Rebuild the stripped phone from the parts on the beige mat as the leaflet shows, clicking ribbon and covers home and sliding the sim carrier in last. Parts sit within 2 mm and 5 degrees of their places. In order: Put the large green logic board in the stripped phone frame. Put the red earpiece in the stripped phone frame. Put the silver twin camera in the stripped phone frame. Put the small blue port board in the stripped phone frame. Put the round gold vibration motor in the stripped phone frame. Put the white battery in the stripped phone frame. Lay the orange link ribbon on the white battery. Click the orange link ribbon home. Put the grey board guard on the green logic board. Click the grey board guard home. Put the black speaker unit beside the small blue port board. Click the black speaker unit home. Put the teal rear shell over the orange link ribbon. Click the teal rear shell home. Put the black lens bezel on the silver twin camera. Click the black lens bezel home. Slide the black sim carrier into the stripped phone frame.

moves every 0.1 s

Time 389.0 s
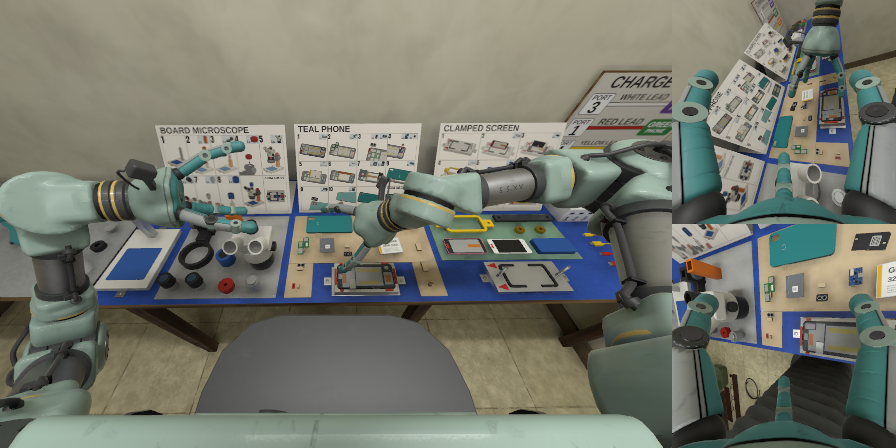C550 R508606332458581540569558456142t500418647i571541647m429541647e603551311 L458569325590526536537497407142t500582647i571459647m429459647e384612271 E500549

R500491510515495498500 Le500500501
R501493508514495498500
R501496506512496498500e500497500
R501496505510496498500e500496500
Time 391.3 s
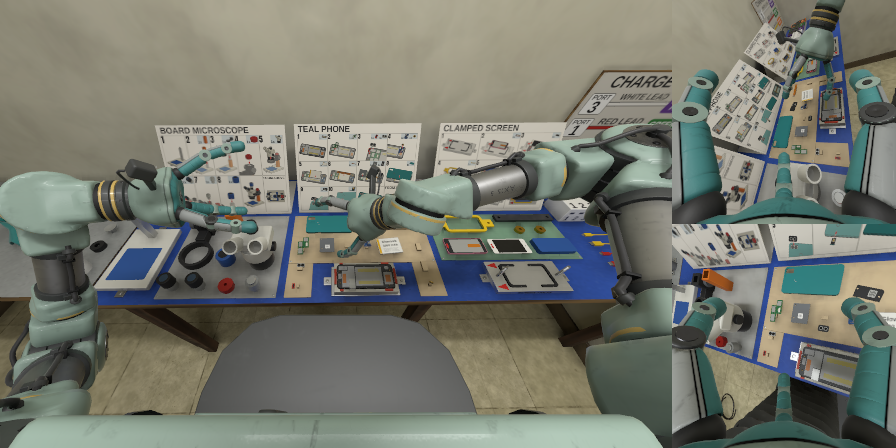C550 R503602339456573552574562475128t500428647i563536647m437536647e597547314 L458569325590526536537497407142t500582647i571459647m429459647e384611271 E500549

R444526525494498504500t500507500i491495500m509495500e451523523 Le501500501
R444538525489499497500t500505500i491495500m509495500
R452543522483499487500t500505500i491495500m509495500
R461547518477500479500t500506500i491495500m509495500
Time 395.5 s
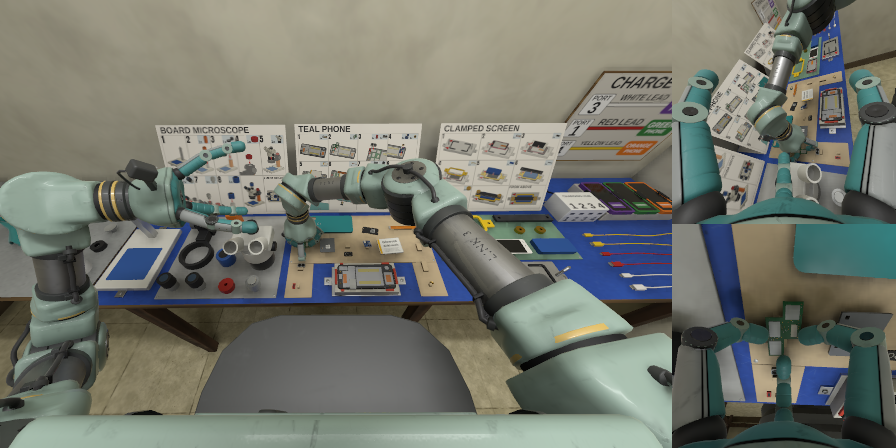C550 R474650352500600499590500456035t500473632i521513632m478512632e533565322 L458569325590526536537497407142t500582647i571459647m429459647e385611271 E500549

R503491497501500504500
R507483495503500509500
R513480491506501519500
R518481487509501528500
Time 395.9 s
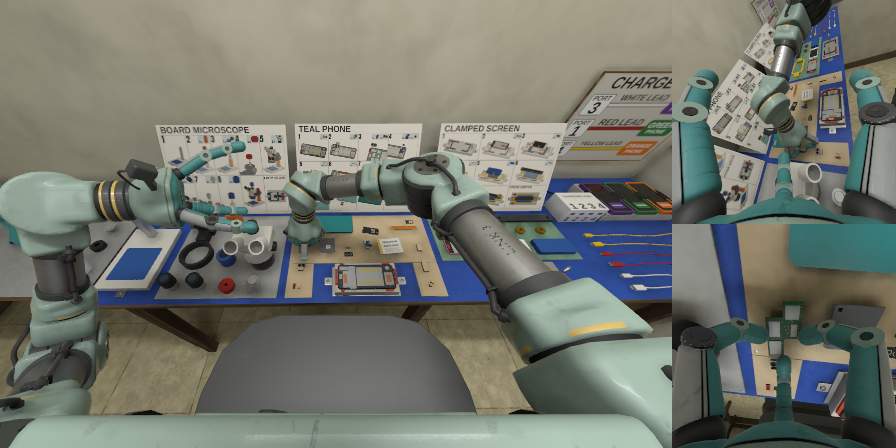C550 R477646350488599503589512456035t500473632i521513632m478512632e542563324 L458569325590525536537497407142t500582647i571459647m429459647e385611270 E500549

R523484482511501536500
R527486478512501541500e613540482
R535487469513502541500
R545488461512502537500
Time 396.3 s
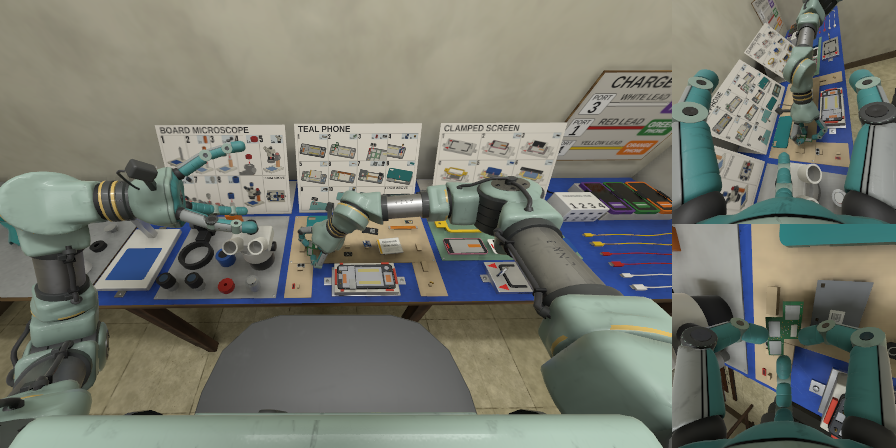C550 R484642344449584517574553459035t500473632i521513632m478512632e576572320 L458569325590526536537497407142t500582647i571459647m429459647e385611270 E500549

R551488454508503521500i497496498
R552490453501503499500
R544493457494502479500
R535497466488502466500e479450523
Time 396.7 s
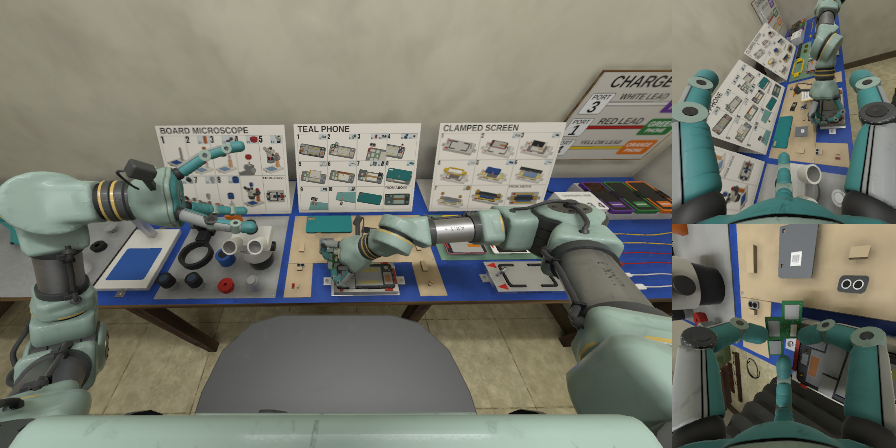C550 R499639331449584520572554458035t500473633i522513632m479512632e597577310 L458569325590526536537497407142t500582647i571459647m429459647e384612271 E500549

R528500474485501459500
R523502479483501455500
R518504483485501461500
R513507488489501471500
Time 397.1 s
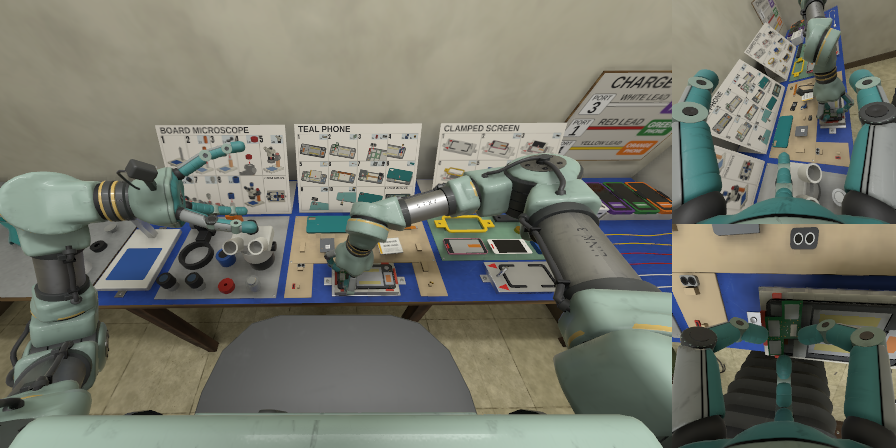C550 R507641323489599504586511451035t500473633i522512632m479512632e583561320 L458569325590526536537497407142t500582647i571459647m429459647e385612270 E500549

R509507492494500483500
hold
R503502498499500496500
hold
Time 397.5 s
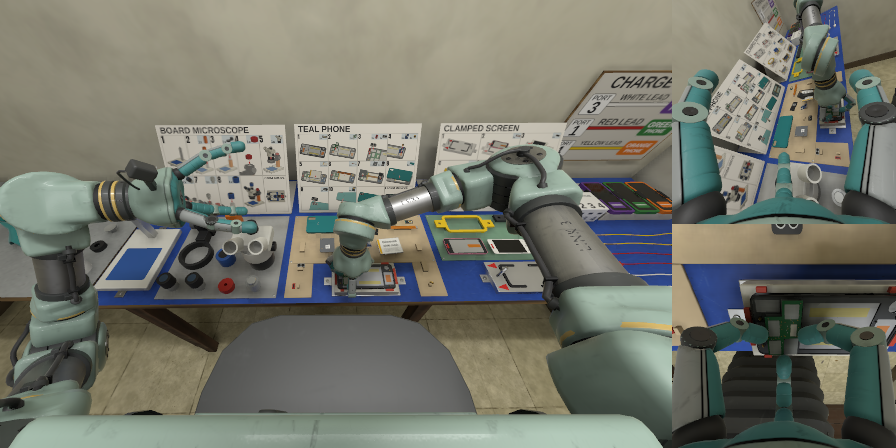C550 R509643322500600500587500451035t500473633i522512632m479512632e575559322 L458569325590526536537497407142t500582647i571459647m429459647e384612270 E500549

hold
hold
R501501498
R501502497m502498499
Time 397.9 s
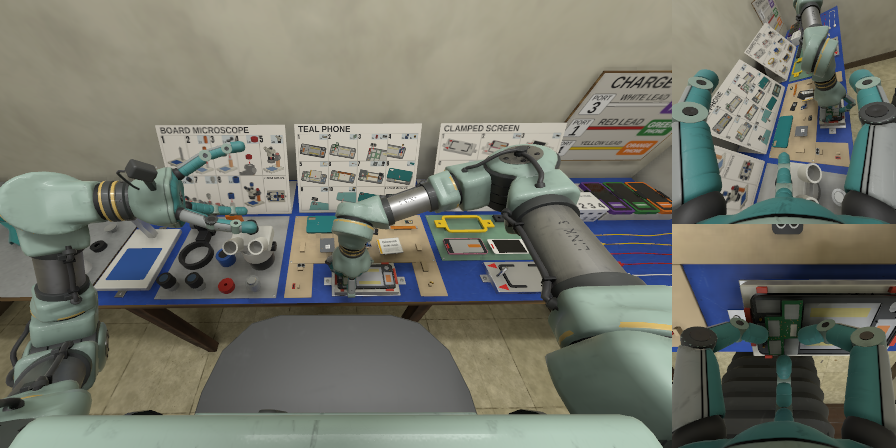C550 R509643322500600500587500451035t500473633i522512632m479512632e574559322 L458569325590526536537497407142t500582647i571459647m429459647e385612270 E500549

R501503497
hold
hold
hold
Rt500502499i498498499m501499499
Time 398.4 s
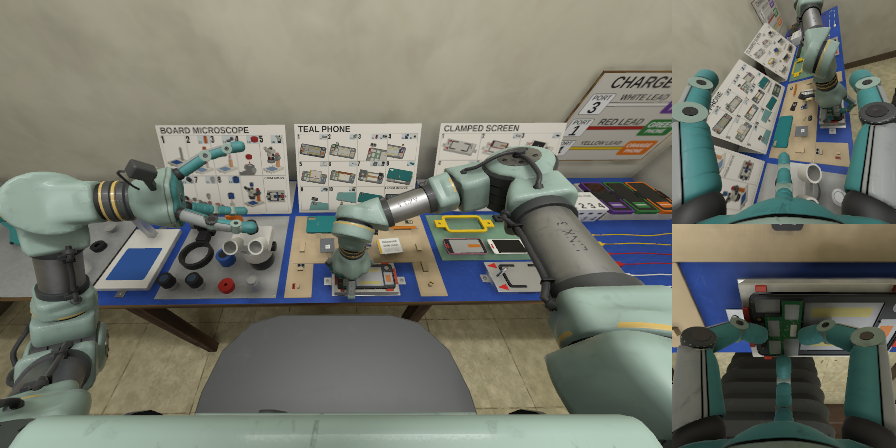C550 R509644322500600500587500451035t500473633i521512632m479512632e574559323 L458569325590526536537497407142t500582647i571459647m429459647e385612270 E500549

Rt500501500i500500501m501500500
Rt500498500i501501500m499501500
Rt500497500i503502500m497502500
hold
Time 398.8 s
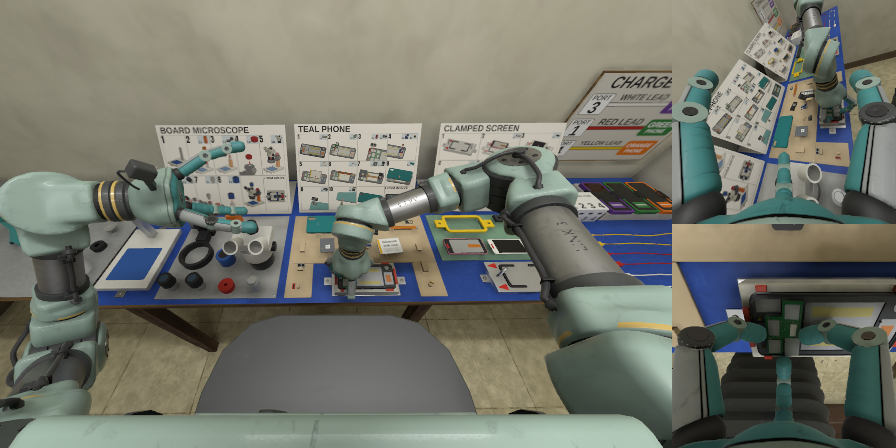C550 R509644322501600500587500451039t500470633i522513632m477513632e574559323 L458569325590526536537497407142t500582647i571459647m429459647e385612270 E500549

hold
Ri502501501m498501500
Rt500501500
hold
hold
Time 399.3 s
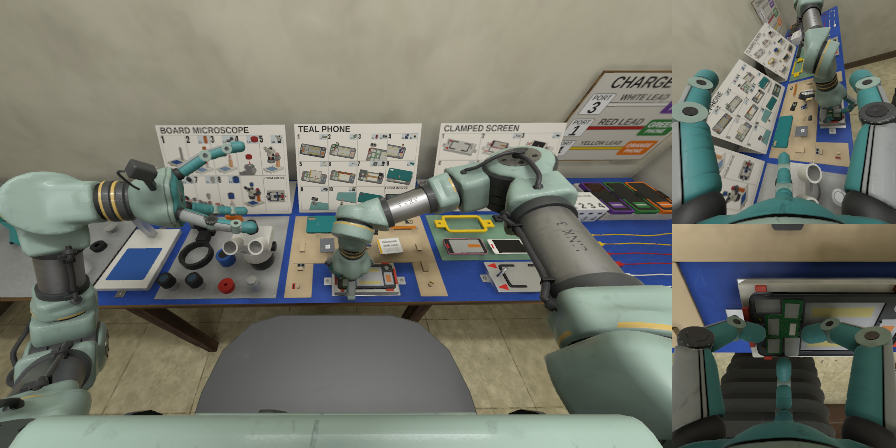C550 R509644322500600500587500451042t500470633i525515633m475514632e574560322 L458569325590526536537497407142t500582647i571459647m429459647e385612270 E500549

R501498499
R501496499
R501494499
R500491499
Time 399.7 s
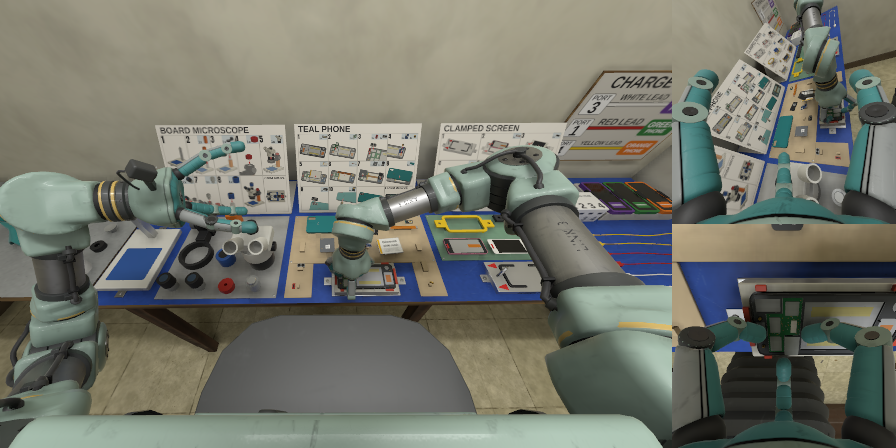C550 R509643322500600500587500451042t500471633i525515633m475514632e574559322 L458569325590526536537497407142t500582647i571459647m429459647e385612270 E500549

R500487499
R501484499
R501485499
R501489499
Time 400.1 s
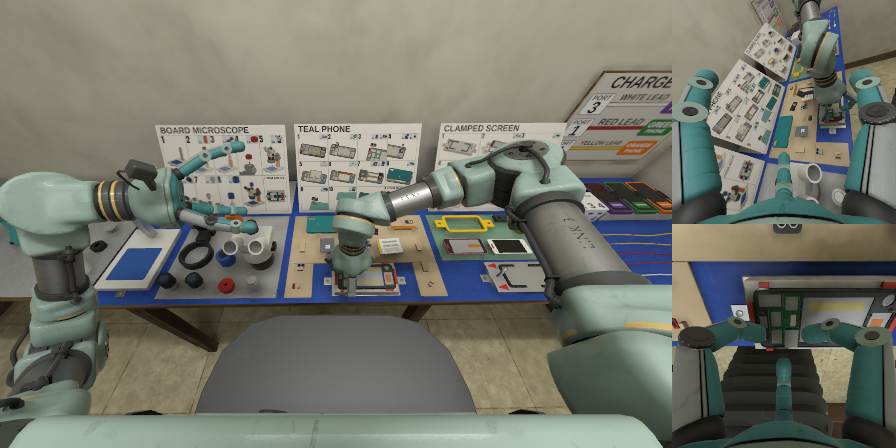C550 R509639322500600500587500451042t500471633i525515633m475514632e575556322 L458569325590526536537497407142t500582647i571459647m429459647e385612270 E500549

hold
hold
hold
hold
R497495499504500510500t500506500i496497500m504498500
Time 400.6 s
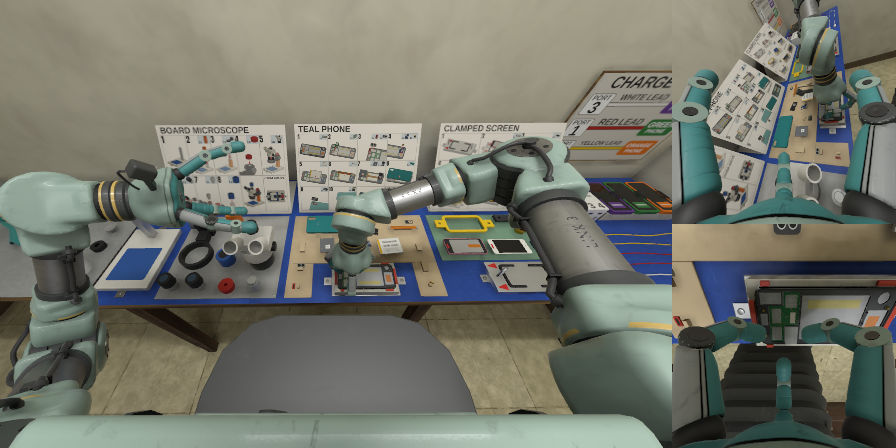C550 R509638322500600500587500451042t500471633i525515633m475514632e575555322 L458569325590526536537497407142t500582647i571459647m429459647e385612270 E500549

R492491498508500521500
R487490498512500533500t500505500i495497500m504498500
R482490498514500540500t500499500i499500500m501500500
R475492498513500544500t500504497i492496495m508496496
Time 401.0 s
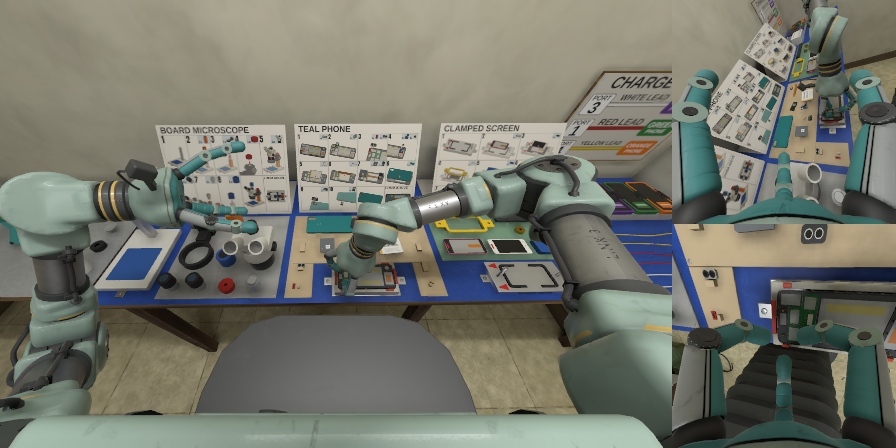C550 R504636322472595511583530452032t500476633i520512633m479512632e589563317 L458569325590526536537497407142t500582647i571459647m429459647e385612270 E500549

R467494498510499543500t500501500i499499500m502499500
R452498499504499531500t500504498i493496497m507496497e506549485
R440503500498498514500t500510495i486492492m513492492
R437508501496499491500t500500501i502501502m498501502
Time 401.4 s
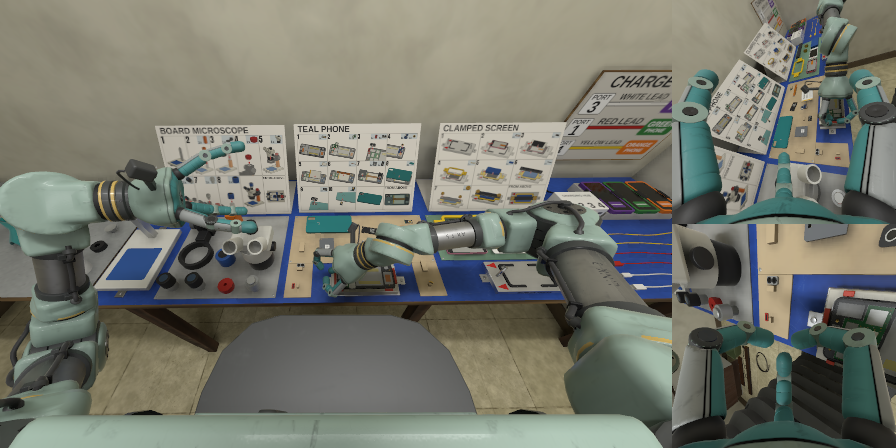C550 R489635322439578516566561456015t500482630i512507629m487508628e594579312 L458569325590526536537497407142t500582647i571459647m429459647e384612271 E500549

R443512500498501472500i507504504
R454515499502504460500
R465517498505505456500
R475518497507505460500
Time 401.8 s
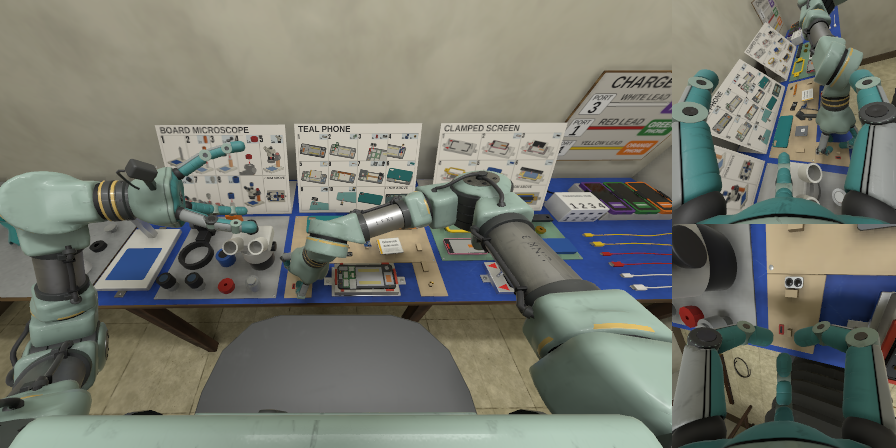C550 R474641322470594516582534454027t500479632i518511632m481511633e559569323 L458569325590526536537497407142t500582647i571459647m429459647e385611270 E500549

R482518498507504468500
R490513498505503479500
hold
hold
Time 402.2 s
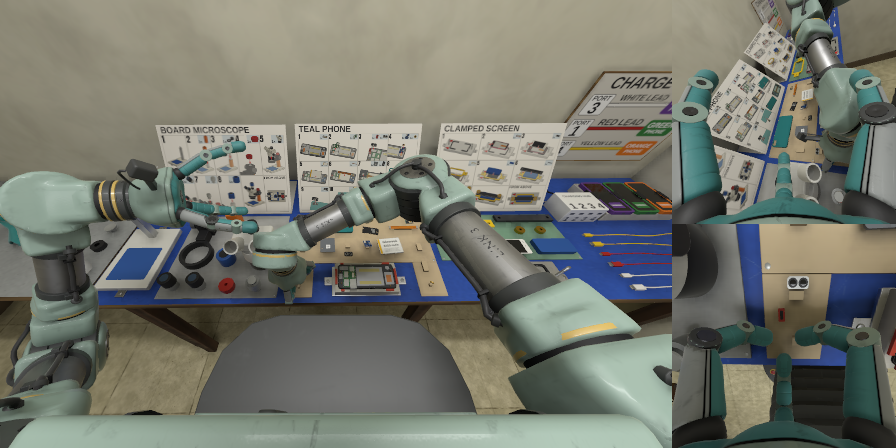C550 R471646322499597522587512452027t500478632i519511632m481511633e536564323 L458569325590526536537497407142t500582647i571459647m429459647e385611271 E500549

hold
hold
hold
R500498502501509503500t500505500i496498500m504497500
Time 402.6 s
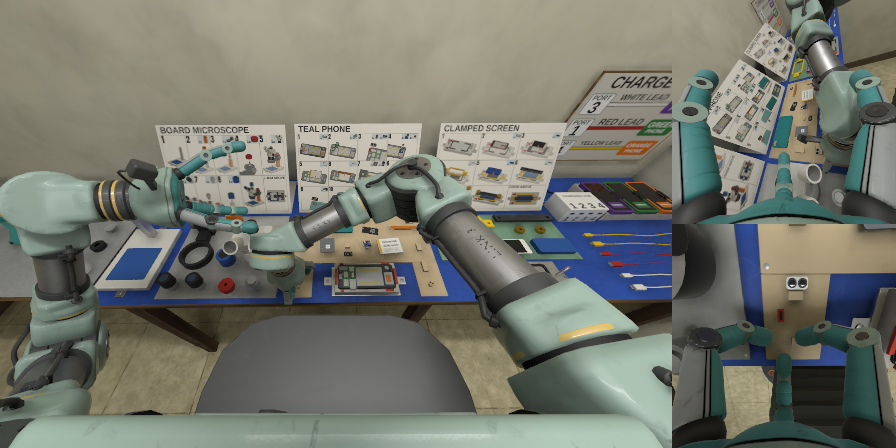C550 R470646322500597523587511452027t500478632i519511632m481511633e535563322 L458569325590526536537497407142t500582647i571459647m429459647e385611271 E500549

R500498505502519505500
R500498508503530508500t500505500i496497500m505497500
R500498509504536510500t500501499i497498498m504498498
R500499509505539511500t500508495i488493492m512493492
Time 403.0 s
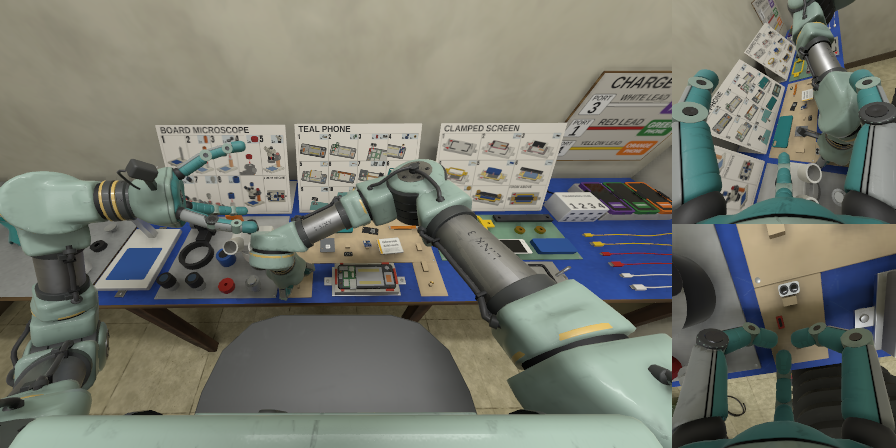C550 R470646325500597525570518431016t500484632i514508632m486508632e536566322 L458569325590526536537497407142t500582647i571459647m429459647e385611271 E500549

R500499509505539512500t500501499i497498498m504498498
R500499509505539512500t500506497i491495495m509495495e502513498
R500499509505539512500t500497503i505503504m495503504e499505499
R500499509504536512500e497502499
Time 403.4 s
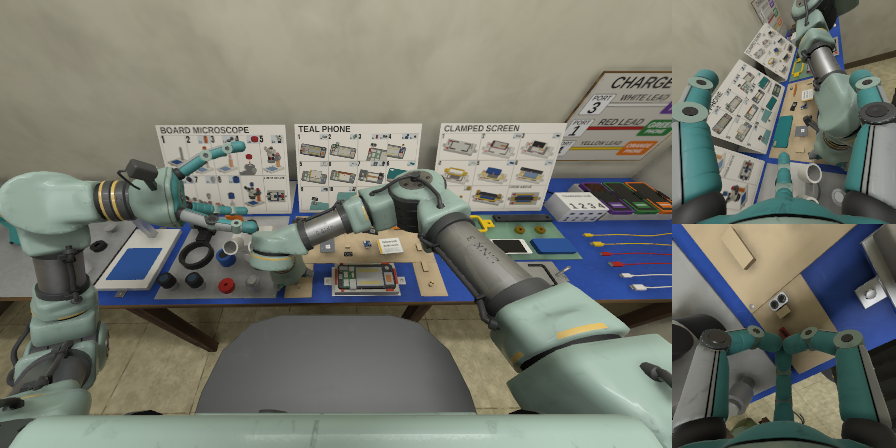C550 R470646328499595531532529410003t500488630i508504628m493504629e537570322 L458569325590526536537497407142t500582647i571459647m429459647e385611271 E500549

R500500508504531511500e496496500
R500499505502520508500e497496500
R500499502501511504500
Ri500500501
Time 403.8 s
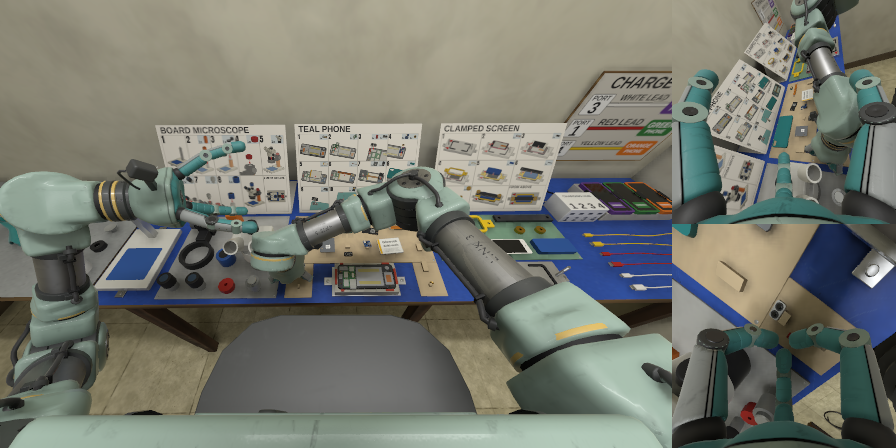C550 R469646331499594534503534406014t500485632i513507632m487507632e536569322 L458569325590526536537497407142t500582647i571459647m429459647e385612270 E500549

hold
hold
hold
R501497500491500500500t500497500i503502500m497502500
R501495500481500499500
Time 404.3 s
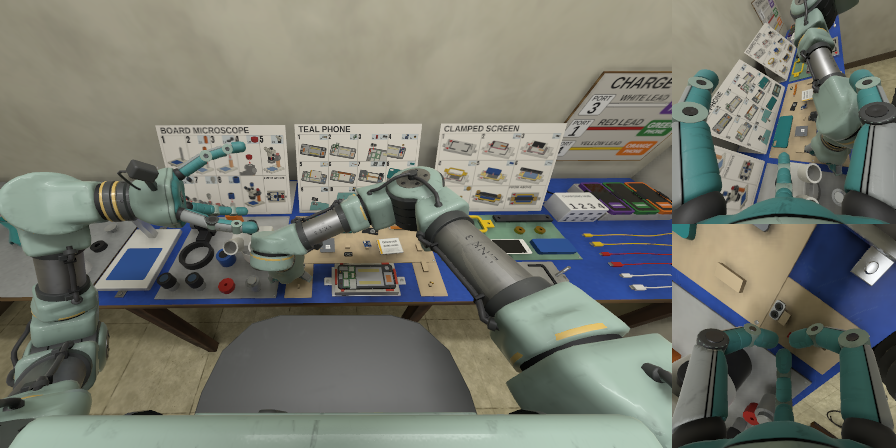C550 R469646330500595532502532405015t500484633i514508633m487507632e536569322 L458569325590526536537497407142t500582647i571459647m429459647e385612270 E500549

R501495501473500499500t500498500i502501500
R501496501471500500500
R501497500478500501500
hold
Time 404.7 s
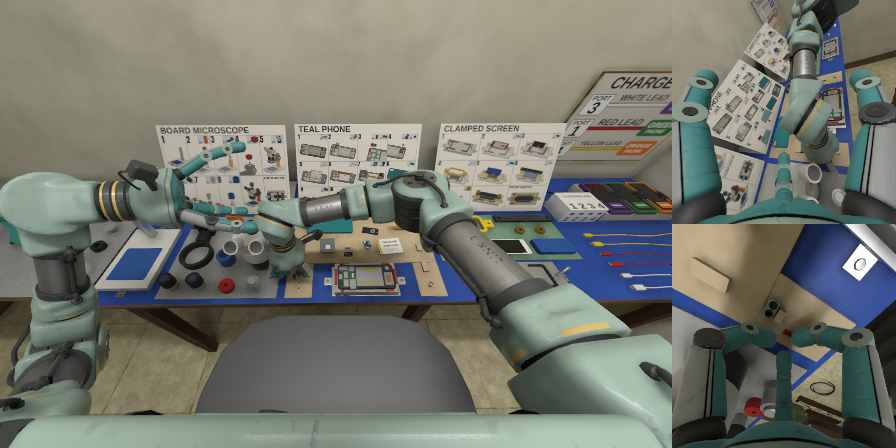C550 R469646330500600504502504400020t500482633i516509633m484509632e538570322 L458569325590526536537497407142t500582647i571459647m429459647e385612270 E500549

hold
hold
hold
hold
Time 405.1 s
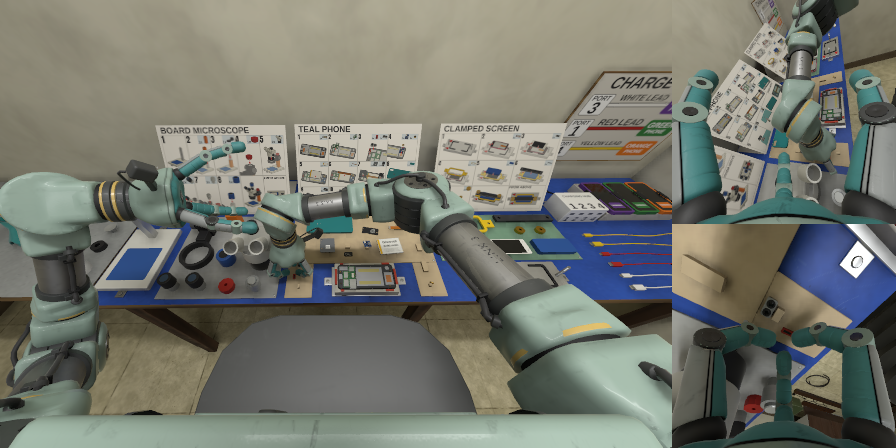C550 R469645330500600500502500400020t500482633i516509633m484509632e538571322 L458569325590526536537497407142t500582647i571459647m429459647e385612270 E500549

R500505499501498499500
R500510499501497499500
R500513499
R500513499
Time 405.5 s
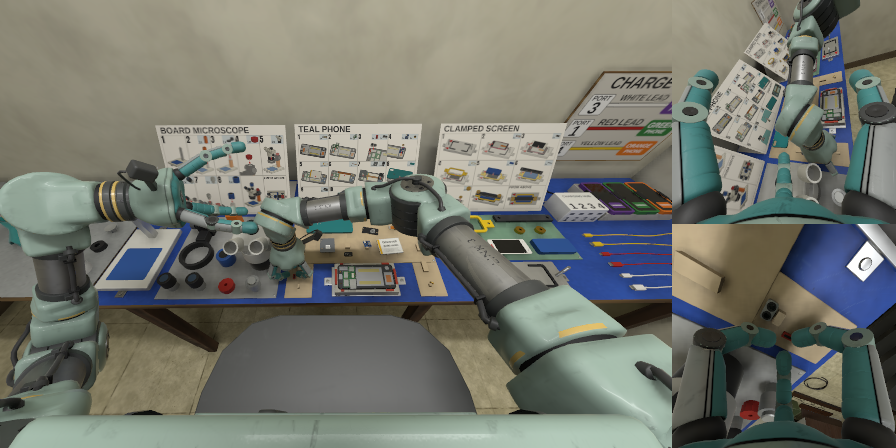C550 R469648330501600500504500400020t500482633i516509633m484509632e537572321 L458569325590526536537497407142t500582647i571459647m429459647e385612270 E500549

R501511499500499500500
R501510499
hold
hold
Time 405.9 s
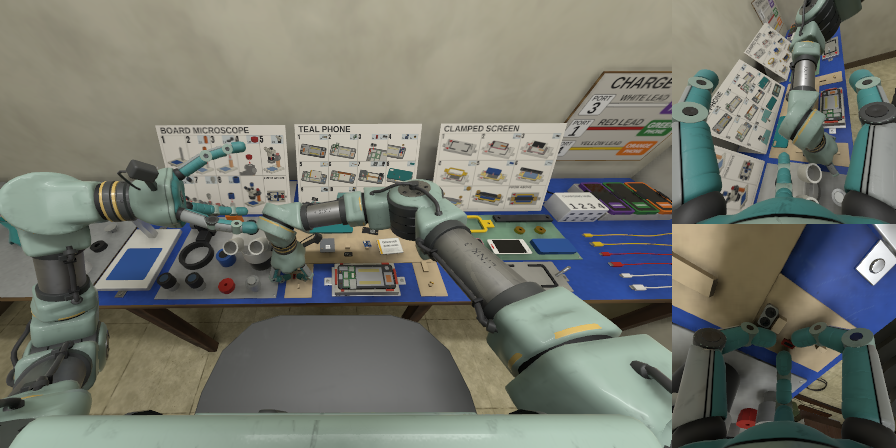C550 R469652330501600500505500400020t500482633i516509633m484509632e536574321 L458569325590526536537497407142t500582647i571459647m429459647e385612270 E500549

hold
hold
Rt500505500i496498500m503498500
R501499499m504498500
Rt500505500i495498500
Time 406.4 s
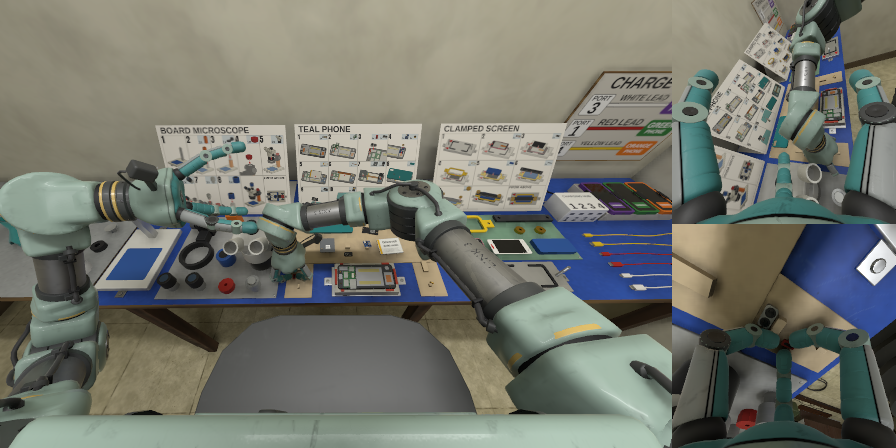C550 R469652330501600500505500400012t500486633i512507633m487507632e536575321 L458569325590526536537497407142t500582647i571459647m429459647e385612270 E500549

Rt500504500i495497500m504498500
R501499499500500501500t500504500m504498500
Rt500504500i496497500m504498500
Rt500505500i500500499m499500500
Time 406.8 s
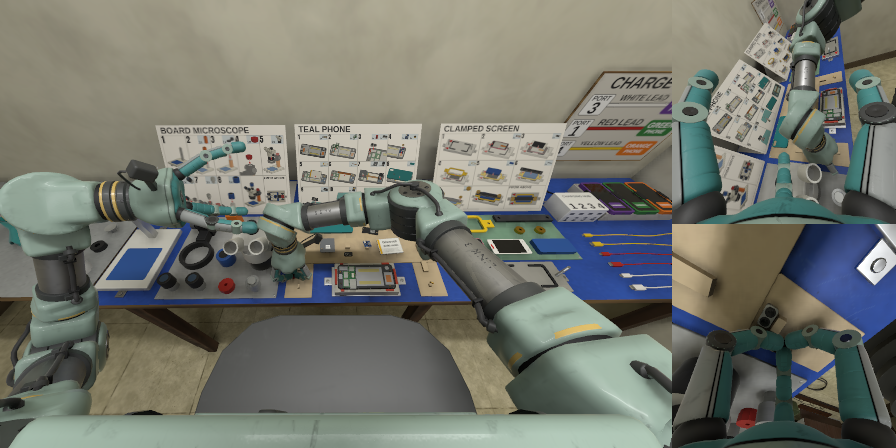C550 R469652330500600500505500400005t500491633i509505633m489506633e537575321 L458569325590526536537497407142t500582647i571459647m429459647e385612270 E500549

Rt500502500i500501499m499501499
Rt500501498i496498497m504498497
Rt500501498i494497497m506497497
hold
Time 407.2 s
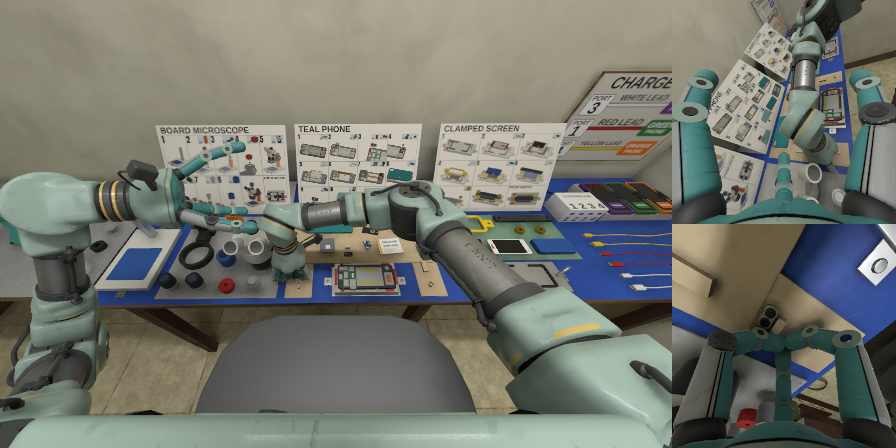C550 R469652330500600500505500400003t500493632i509505632m490505632e537575321 L458569325590526536537497407142t500582647i571459647m429459647e385612270 E500549

R501497499
R503489499501500503500
R505480499502500508500
R512474498504500519500
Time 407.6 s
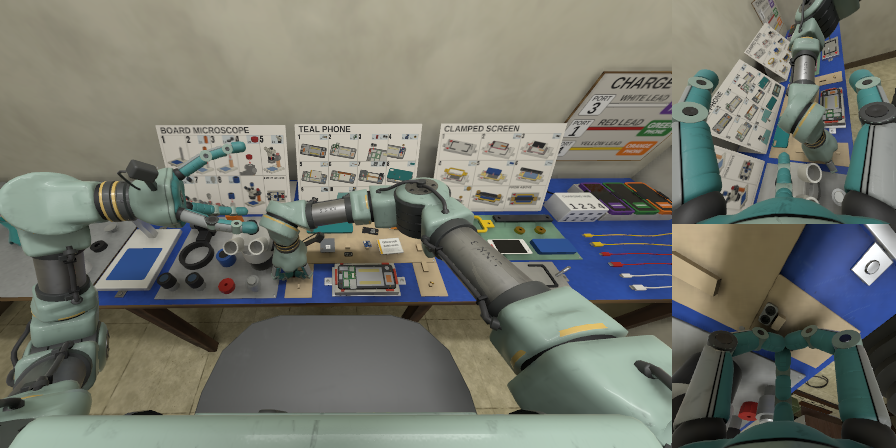C550 R470649330496600501505501400003t500492632i509504633m490505633e540574321 L458569325590525536537497407142t500582647i571459647m429459647e385612270 E500549

R518472497506501531500
R525475496508501540500
R530477496509501544500
R538480495510501543500
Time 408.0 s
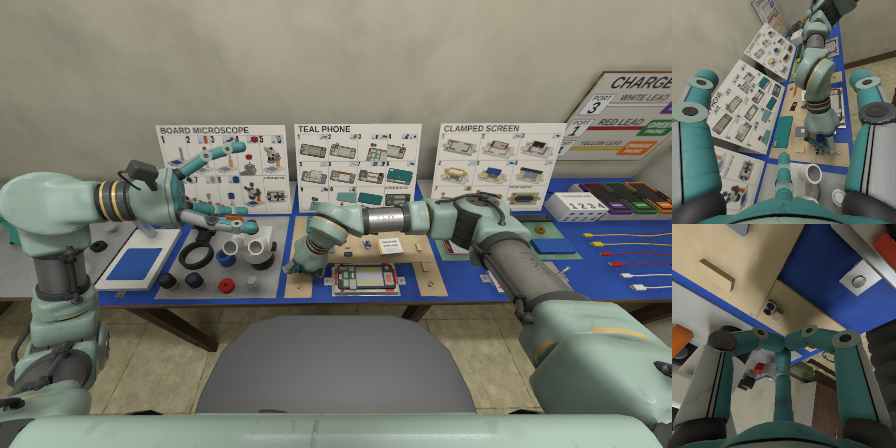C550 R476641329455589510502512401003t500492632i509504633m490505633e568582319 L458569325590526535537497407142t500582647i571459647m429459647e385612270 E500549

R547482494510502537500
R552486493510503516500
R553490493508505493500m506499497
R544495493506506473500
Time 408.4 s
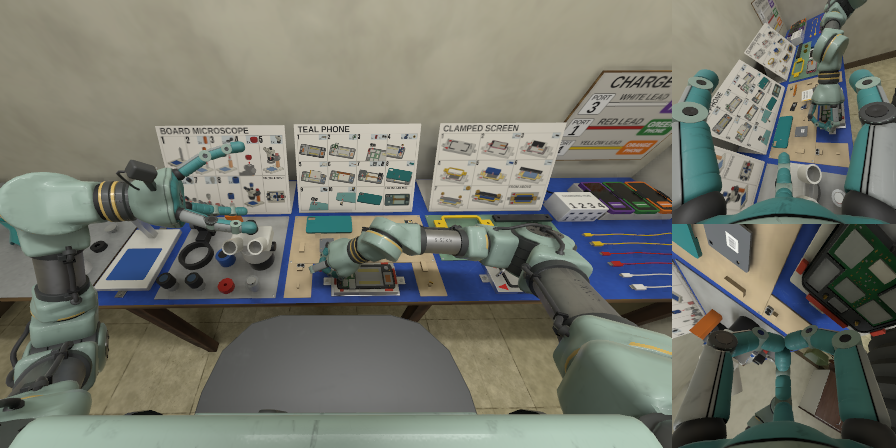C550 R491637328443580520496522403003t500492632i509504633m490505633e593590307 L458569325590526536537497407142t500582647i571459647m429459647e384612270 E500549

R534500495505508462500
R525504496505508457500
R521507498505508456500e429449539
R516510499504506465500e438462528
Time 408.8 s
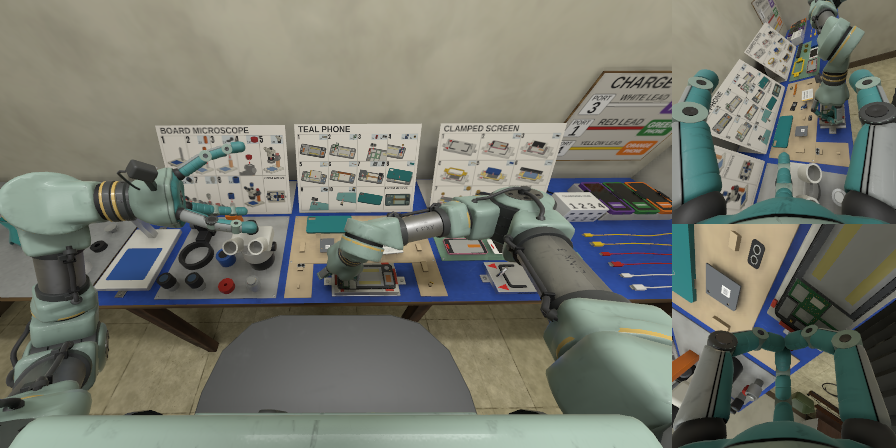C550 R501639327484595527499528404003t500492632i509504633m490505633e582576318 L458569325590526536537497407142t500582647i571459647m429459647e385612270 E500549

R511512499503504476500
R507510499m506500497
hold
hold
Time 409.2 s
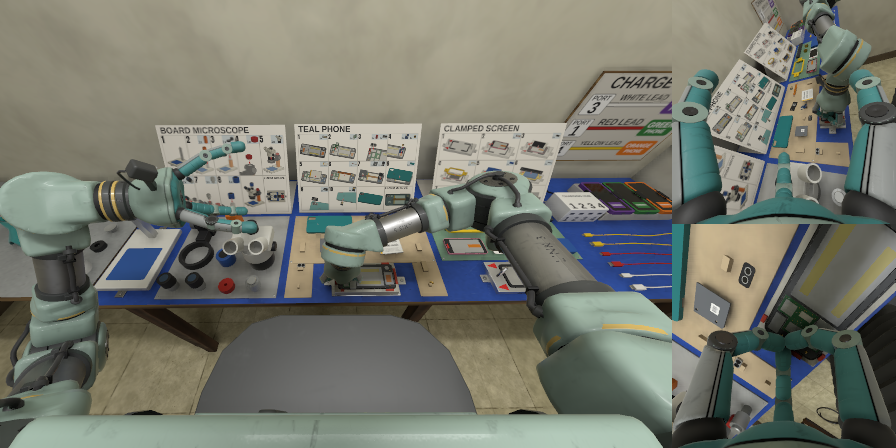C550 R503642327499596529501529404003t500492632i509504633m490505633e571571322 L458569325590526536537497407142t500582647i571459647m429459647e385612270 E500549

hold
hold
R500500499i495497496
R500502499
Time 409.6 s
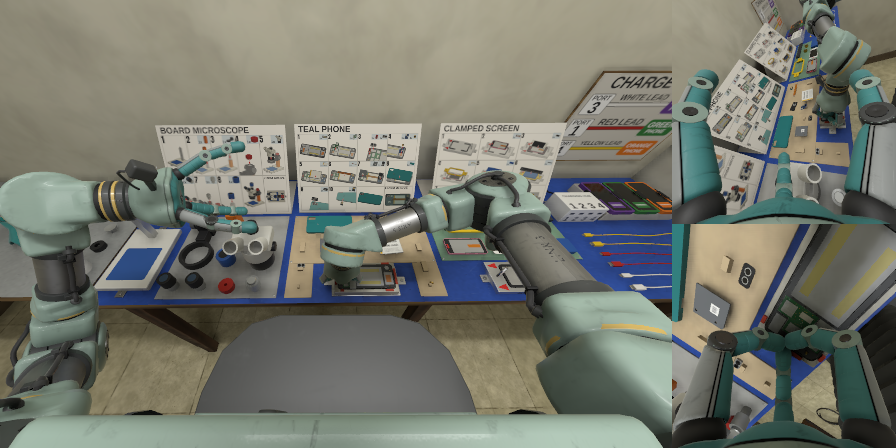C550 R503642327500596529501529404003t500492632i509504633m490505633e571570322 L458569325590526536537497407142t500582647i571459647m429459647e385612270 E500549

R500503499
R501503499
R501502499500500500500m505499497
hold
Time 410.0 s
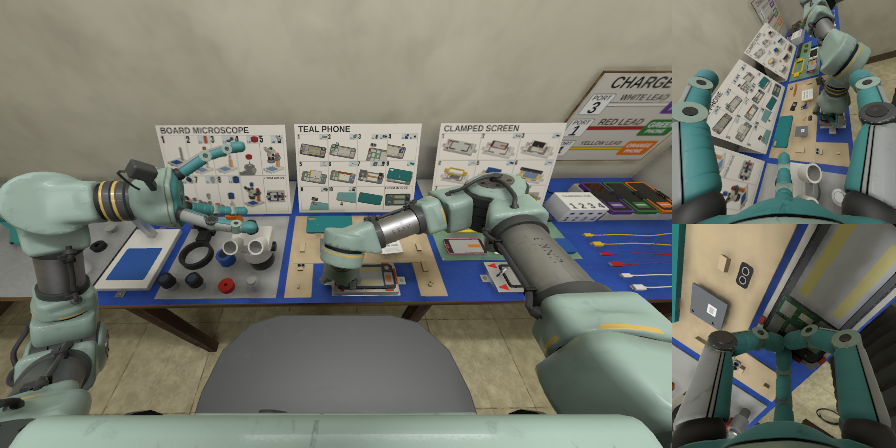C550 R503644327500596529501529404003t500492632i509504633m490505633e571571322 L458569325590526536537497407142t500582647i571459647m429459647e385612270 E500549

hold
hold
R500499498
hold
hold
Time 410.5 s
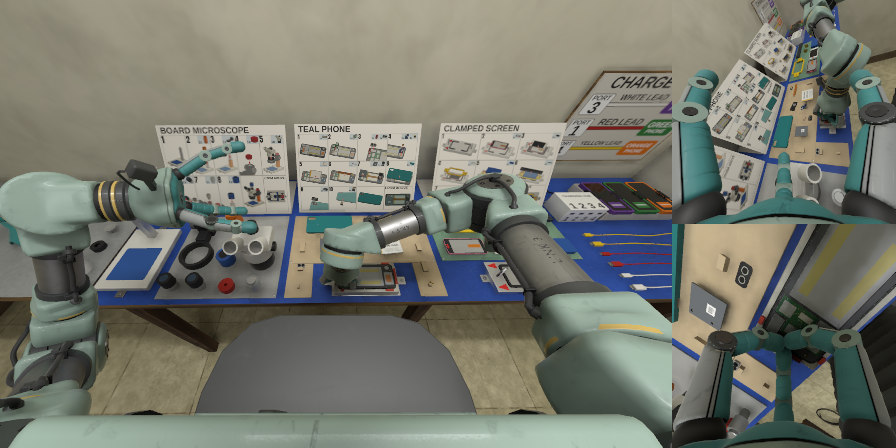C550 R503644327500596529501529404003t500492632i509504633m490505632e570572322 L458569325590526536537497407142t500582647i571459647m429459647e385612270 E500549

hold
Ri496499497m504499498
Rt500500499i498500499m501500499
Rt500499500i501500500m499500500
Rt500497500i502501500m498501500
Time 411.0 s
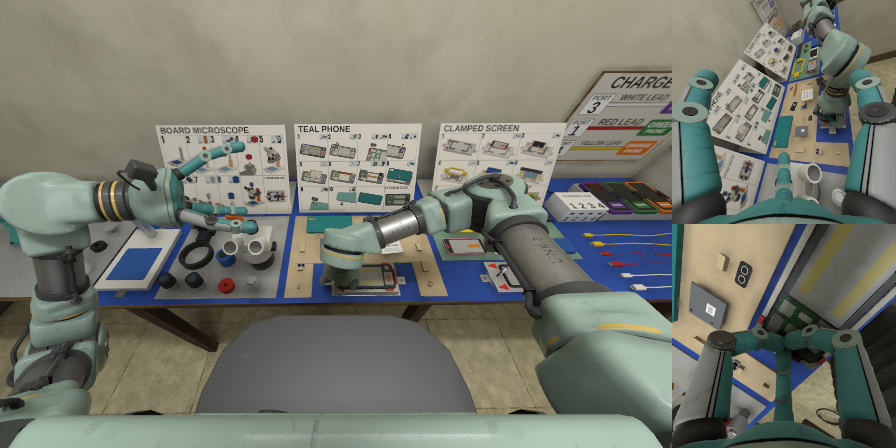C550 R503644327500596529501529404004t500492631i509504633m490505632e570572322 L458569325590526536537497407142t500582647i571459647m429459647e385612270 E500549

Rt500496500i503502500m497502500
Rt500495500i504503500m496503500
Rt500494501i504503500m495503500
Ri503503500
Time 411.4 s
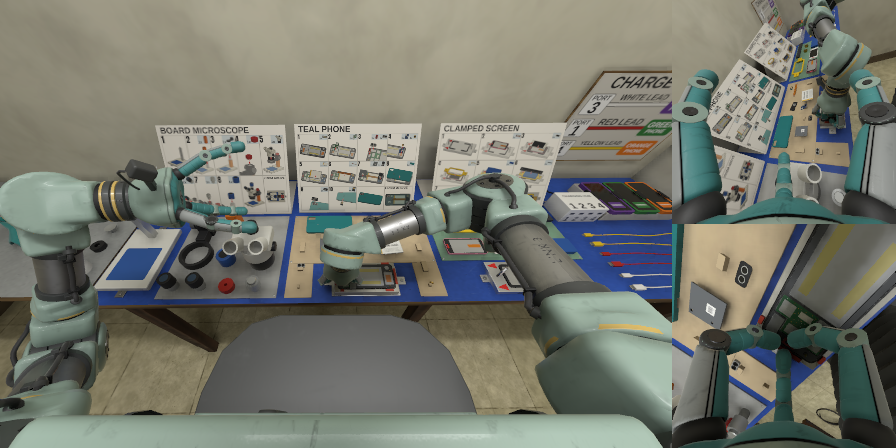C550 R503644327500596529501529404013t500486632i513506632m486508632e570572322 L458569325590526536537497407142t500582647i571459647m429459647e385612270 E500549

Ri503503500m499501500
Rm501500500
Rt500499500
Ri501502501
hold
R501498498
R501496498
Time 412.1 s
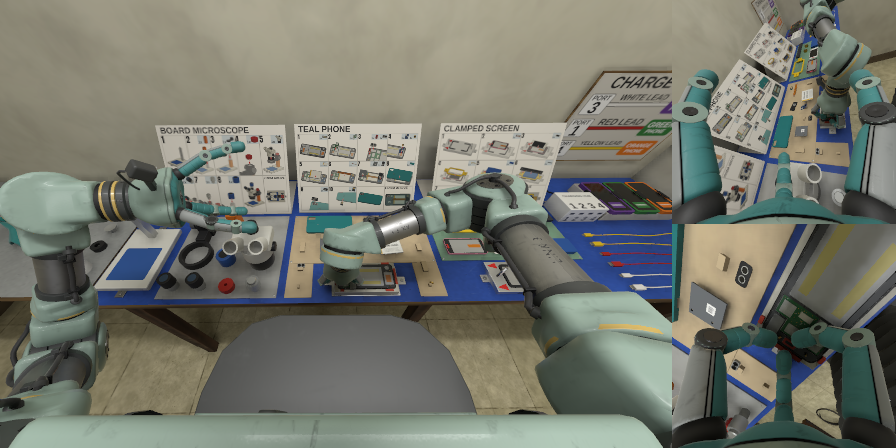C550 R503644327500596529501529404018t500483632i515509632m485508632e570571322 L458569325590526536537497407142t500582647i571459647m429459647e385612270 E500549

R501493497i500501501
R501489496i500500501
R501486495i499499500
R501485495
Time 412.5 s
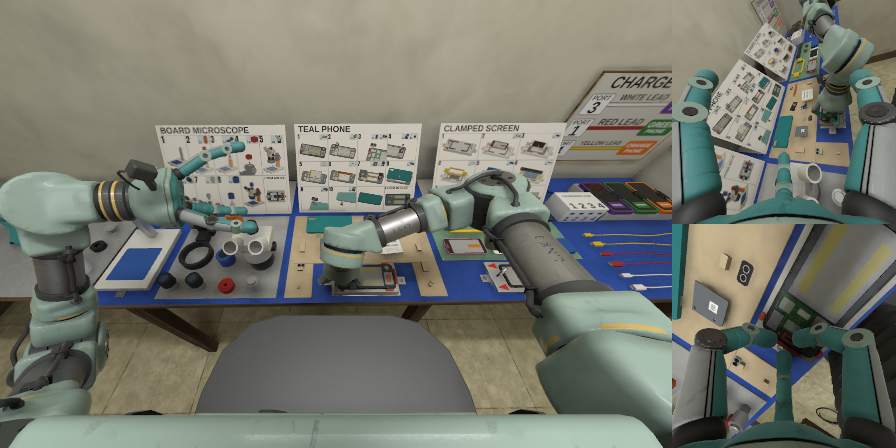C550 R503641326500596529501529404018t500483632i515510633m485508632e570570322 L458569325590526536537497407142t500582647i571459647m429459647e385612270 E500549

R501488496
hold
hold
hold
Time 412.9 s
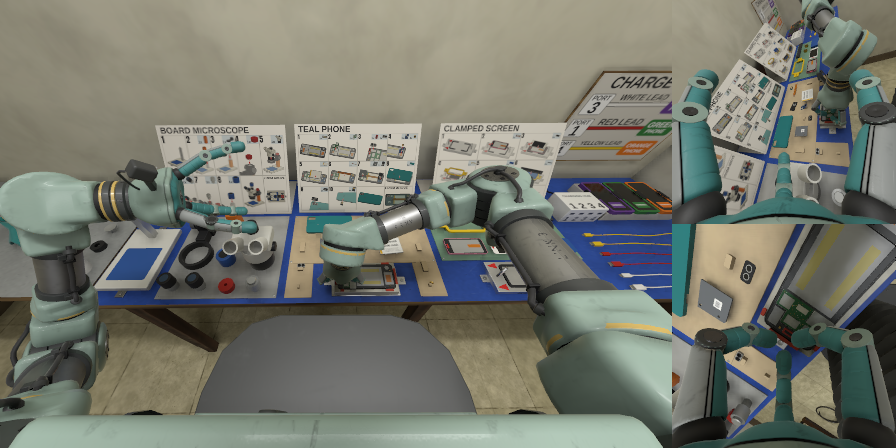C550 R503639325500596529501529404018t500483632i515509633m485508632e570568322 L458569325590526536537497407142t500582647i571459647m429459647e385612270 E500549

hold
R497495501498497509500t500491500i507504499m493505500
R493492502497493519500t500489500i509505499m490506500
R488490504496488530500i508504500m492505500
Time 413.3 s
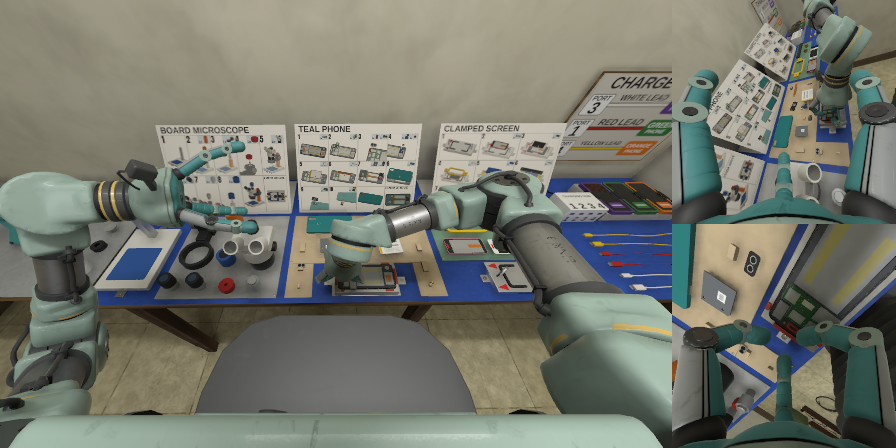C550 R501637325488596527502527404034t500474632i521513632m479513632e575570321 L458569325590525536537497407142t500582647i571459647m429459647e385612270 E500549

R485491505497484536500
R478493507500479538500
R471496509504475534500
R462500512507473518500e499516495
